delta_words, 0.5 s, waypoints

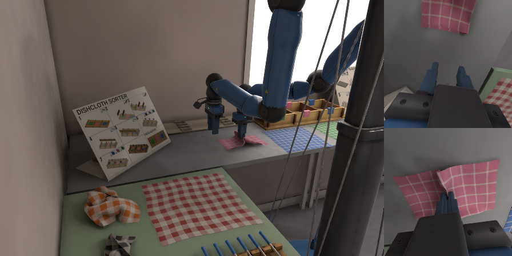R 246 595 1351, -1 100 0, 94 1 34, 3. L 98 527 1269, 0 100 0, 33 0 -94, 40. Base. Camera 629, 0 38 93, 100 0 0

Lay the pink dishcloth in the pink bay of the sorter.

R right 15 up 113 away 28 tipaway 0 close 3 L right 0 B500500500
